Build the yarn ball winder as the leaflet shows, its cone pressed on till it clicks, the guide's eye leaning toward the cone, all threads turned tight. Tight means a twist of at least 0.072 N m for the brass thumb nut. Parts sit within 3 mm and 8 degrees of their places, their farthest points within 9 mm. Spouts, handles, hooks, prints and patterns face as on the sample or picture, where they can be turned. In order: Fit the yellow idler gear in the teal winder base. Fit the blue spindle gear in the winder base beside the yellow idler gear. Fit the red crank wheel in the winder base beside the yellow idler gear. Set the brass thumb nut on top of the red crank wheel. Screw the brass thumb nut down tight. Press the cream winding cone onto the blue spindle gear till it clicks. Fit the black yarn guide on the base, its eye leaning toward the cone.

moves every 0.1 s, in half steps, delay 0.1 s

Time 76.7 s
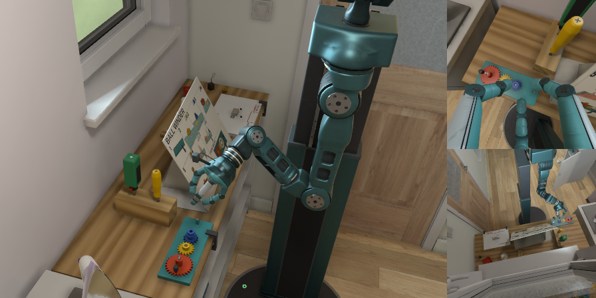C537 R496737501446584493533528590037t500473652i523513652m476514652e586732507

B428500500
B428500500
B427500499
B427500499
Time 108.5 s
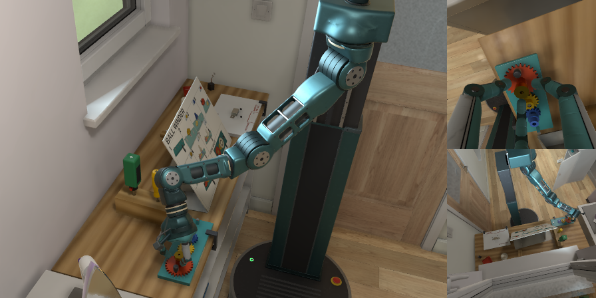C537 R485764468500600500453500588040t500472652i525514653m476514653e535701514

Rt500505500i495497500m505497500
Rt500505500i495497500m505497500
Rt500505500i495497500m505497500
Rt500505500i495497500m501499499
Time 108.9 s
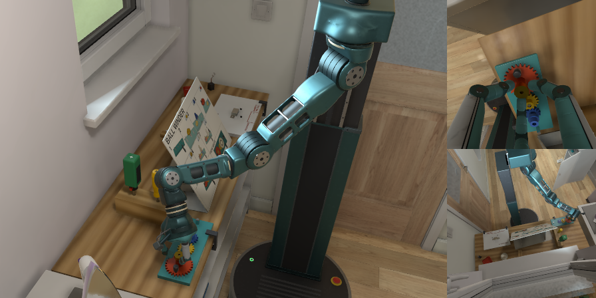C537 R485764468500600500453500588027t500478652i519511653m481511653e535701514

Rt500505500i498499500
Rt500504498i494497497m508496496
Rt500511494i485491491m518490491
Rt500514492i480488488m523487488
hold
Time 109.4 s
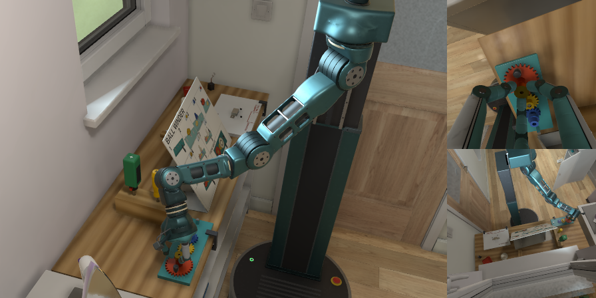C537 R485764468500600500453500588022t500481652i516509652m483510652e535701514

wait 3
R499498496
hold
Rt500514493i480489488m522487488
Rt500516492i477488486m525486486
Rt500518490i475486483m527485483
Rt500519490i474486483m528484482
R499498496498510500500i474486483
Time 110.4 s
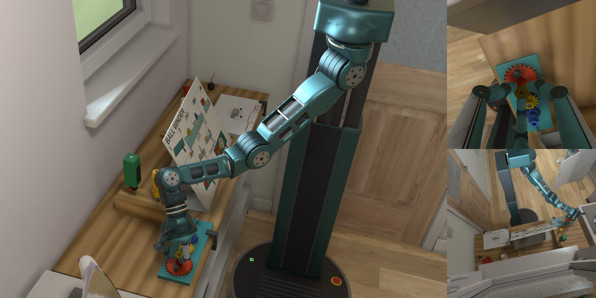C537 R485764468500600500453500588021t500482652i516509652m483510653e535700513

R500498498498522500500i474486483
R499498496500528500500
R499498496500532500500
R499498496498536500500
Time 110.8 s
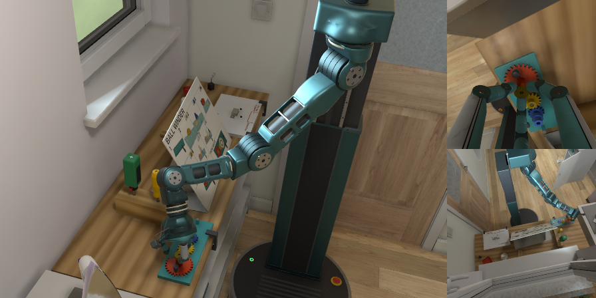C537 R485764468500600500464500593021t500482652i516509652m483510653e537703514

R500498498498536500500
R502498498500524500500
Ri474486482
Ri474486482
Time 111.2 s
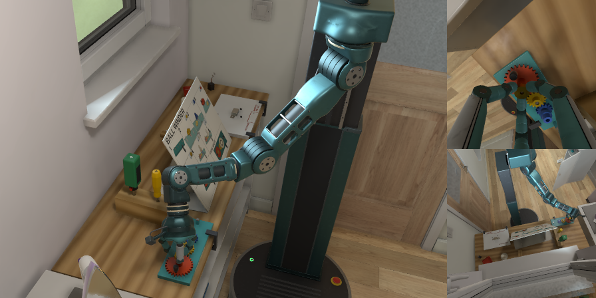C537 R485764468501600500484500599021t500483651i516509652m482511653e540707516

Ri473487482
Ri473487482m529484481
Ri473487483m529484481
Ri473487483m529484481
Ri473487483m529484481
Rt500514493i478490487m524487486
Rt500505498i491496496m510495496
R502496500t500499500i501500500m500500501
R502494500t500499500m499500500
R502494500500504500500t500498500i501501500
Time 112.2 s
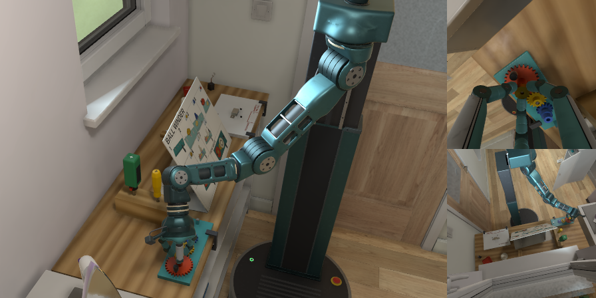C537 R484763468501600500485500599024t500482652i517510653m480512654e540707516

R502480500t500498500i501501500m499501499
R500462502498502502500t500495500i504502499m496502499
R503440506493504509500t500489500i509505499m492505499
R510424511486506516500t500486501i512507500m490506500
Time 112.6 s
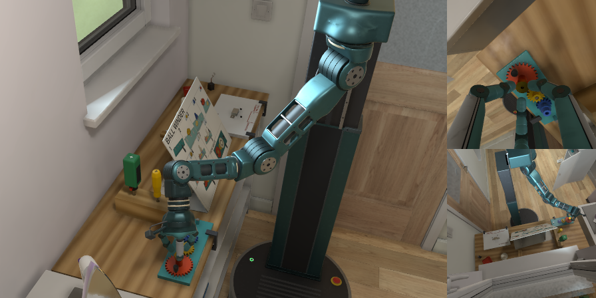C537 R485757468499600499487501599030t500478652i520511652m478513653e541707516

R521416517481508523500m493504500
R530412526478510528500
R537410531476512528500i502501500
R540406532478512526500t500499500
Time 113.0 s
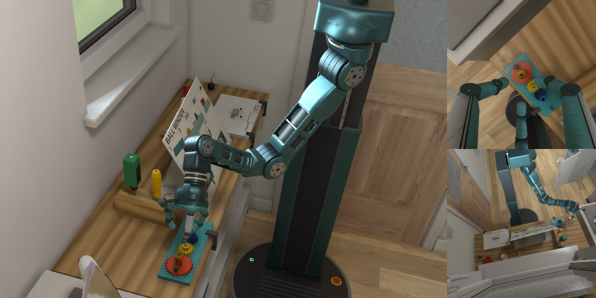C537 R488741471483598487491512599052t500466653i530517653m470517653e550716522

R539402530481512521500m500500499
R535400529483512519500
R532402525484512517500
R530408524486510512500
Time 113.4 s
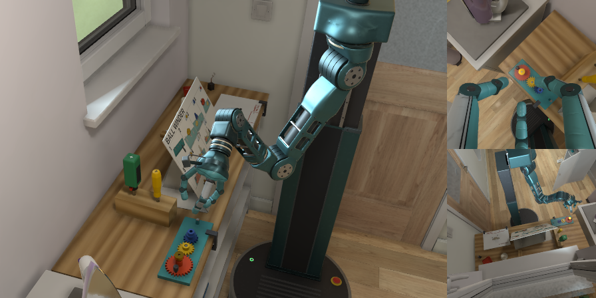C537 R497717478463589473497528596053t500465653i531518653m470517652e557721527

R523428519491508507500
R514452512495506505500
R507474505
hold
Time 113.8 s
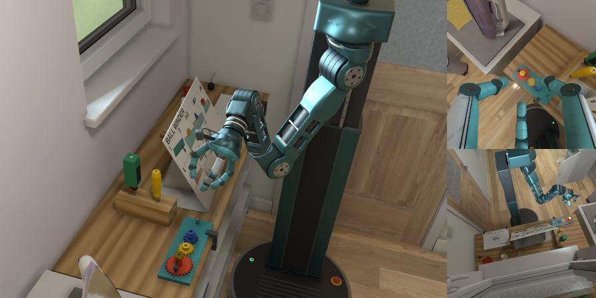C537 R501703481456584470501534594053t500465653i531518653m470517652e554720527

hold
hold
hold
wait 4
B498500500
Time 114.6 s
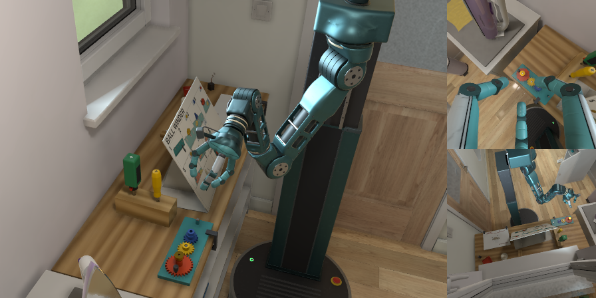C537 R501703481456585470501534594053t500465653i531518653m470517652e553719526

B490500501
R500500502 B478500501
B465500501
B455500501
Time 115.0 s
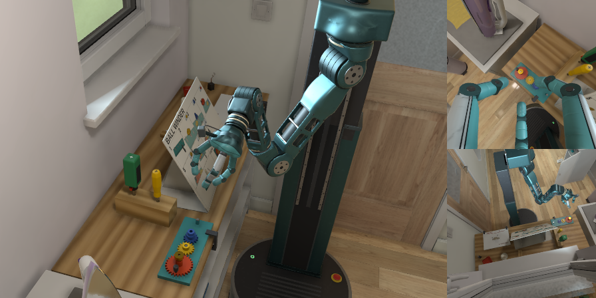C537 R502703486456585470500533594053t500465653i531518653m470517652e554719530

B446500502
B440500502
B437500502
B436500502
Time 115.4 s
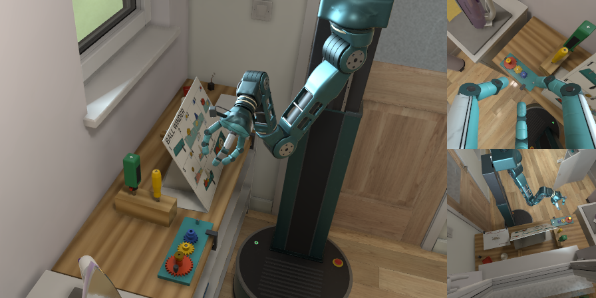C537 R509703510456585470500534594053t500465653i531518653m470517652e560719552

B437500503
B441500502
B448500502
B456500502
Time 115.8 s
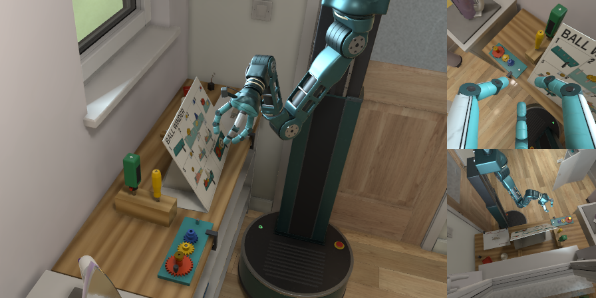C537 R517703535456584469499534594053t500465653i531518653m470517652e568719578

B466500501
B478500501
B491500500
B499500496
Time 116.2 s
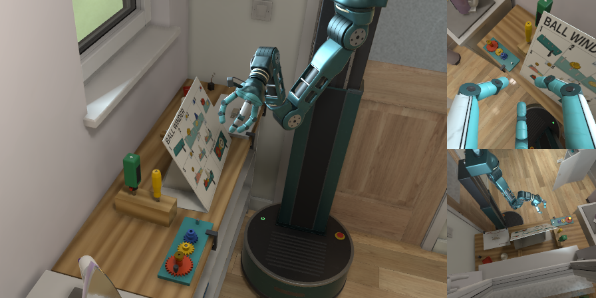C537 R521703548456584469499534594053t500465653i531518653m470517652e572719592

B501500487
R499502496500502500500 B501500477
B500500468
R499498508 B500500459
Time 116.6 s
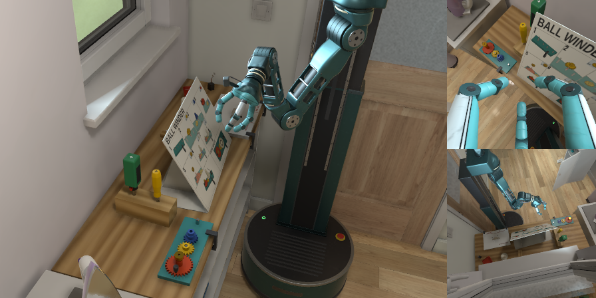C537 R517703550455585472504534594053t500465653i531518653m470517652e571720594

B499500451
B500500444
B500500438
B500500432
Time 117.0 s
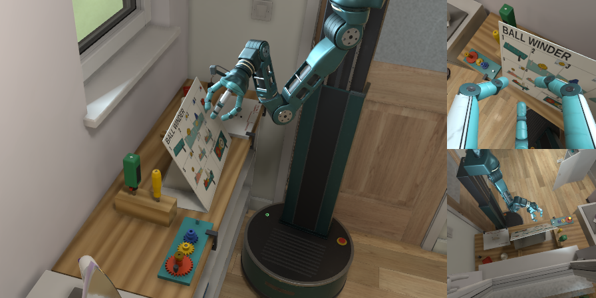C537 R506703568451584478518534592053t500465653i531518653m470517652e566720601

B500500427
B500500423
B500500420
R500500500 B500500418
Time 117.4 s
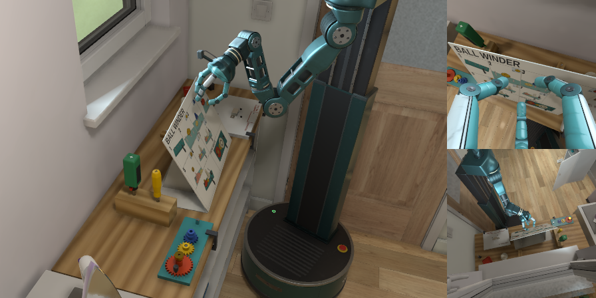C537 R495703594447584490538534586053t500465653i531518653m470517652e561720613

B500500418
B500500418
B500500420
B500500423
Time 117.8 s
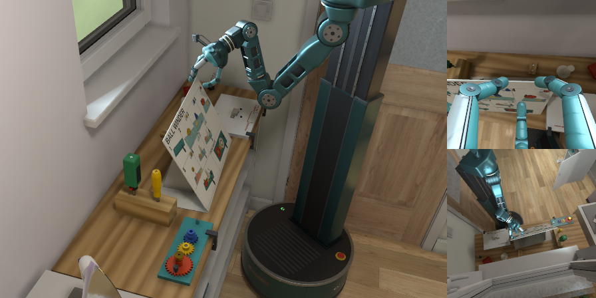C537 R490703625447584503558534574053t500465653i531518653m470517652e559720627

B500500427
B500500431
B500500438
B500500445
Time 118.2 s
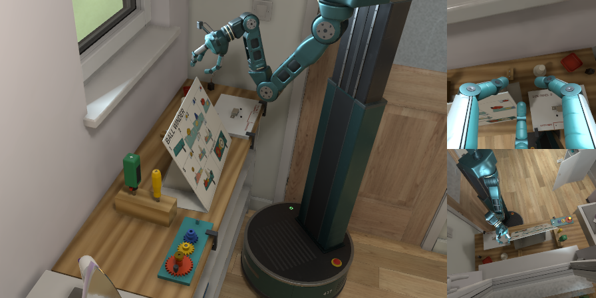C537 R492703653448584514573534560053t500465653i531518653m470517652e560720640

B500500452
B500500460
B500500469
R499500497 B500500478
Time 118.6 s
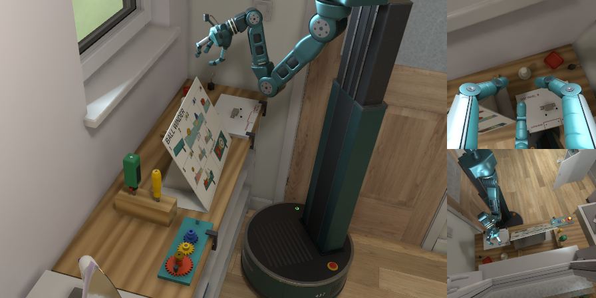C537 R496703670451584521580534549053t500465653i531518653m470517652e562720649

B500500488
R499500497
hold
hold
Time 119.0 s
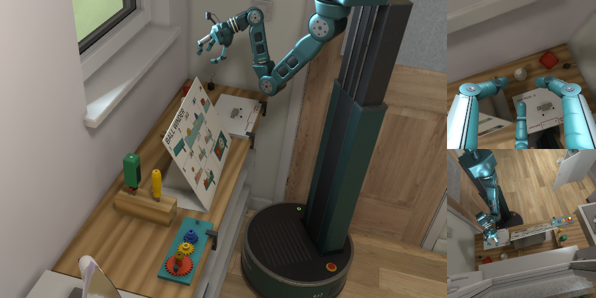C537 R497703674452584523582534547053t500465653i531518653m470517652e563720651

hold
hold
R492518503497504501500
R483538506494510504500
R469560507491516507500
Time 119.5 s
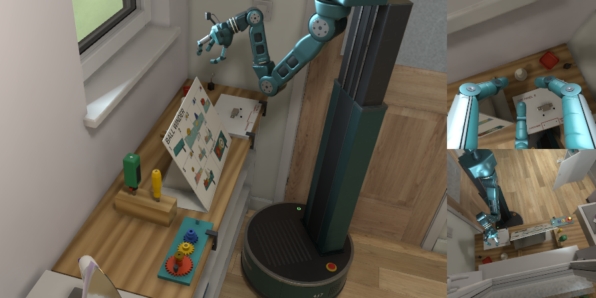C537 R497704674452584523582535545053t500465653i531518653m470517652e564720650

R460576510488522508500
R454588512484526507500
R452592513483528506500
R448592512483528506500
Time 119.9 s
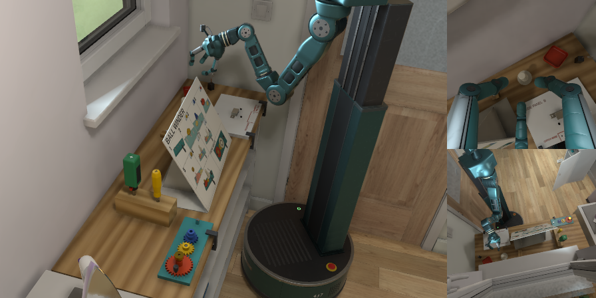C537 R489720676451584522586542529053t500465653i531518653m470517652e571725643

R450590512483528504500
R456590513484524502500
R464584509486518503500
R481566505490510503500
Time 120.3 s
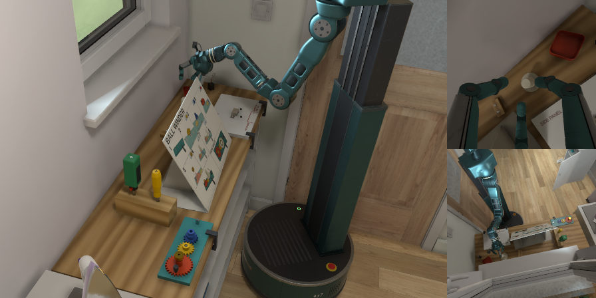C537 R478740678454586521589546506053t500465653i531518653m470517652e573727639

R493544502
R500520500
R500506500
hold
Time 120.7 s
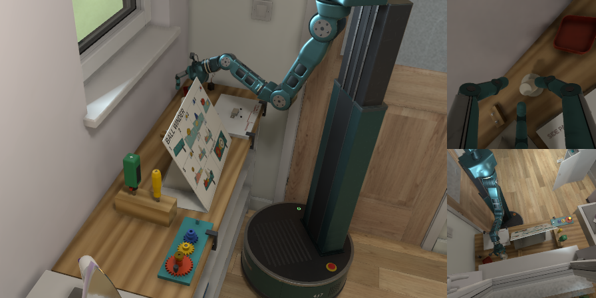C537 R476750679454587519588547500053t500465653i531518653m470517652e574727638

hold
hold
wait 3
R499516497500502500500
R498534495
